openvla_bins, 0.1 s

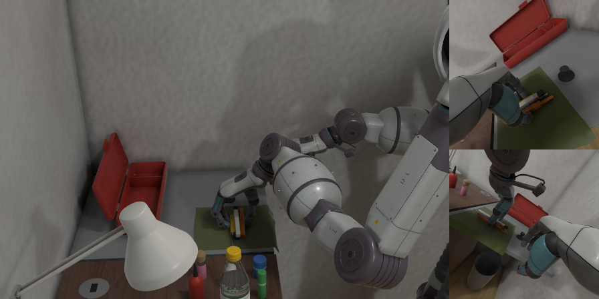R 173 92 1907, -34 83 44, -94 -30 -16, 43, tips 22 26 153, 30 89 155, 6 90 155. L 34 194 1802, 3 89 46, 100 -3 -1, 37, tips 21 -29 154, 30 -86 154, 5 -87 155. Base. Camera 1043, -4 -88 -47

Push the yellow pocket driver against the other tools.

128 128 128 128 128 128 92 128 128 128 128 128 128 128 128 128 131 128 128 128 128 128 73 128 128 128 128 128 128 128 128 128 128 128 128
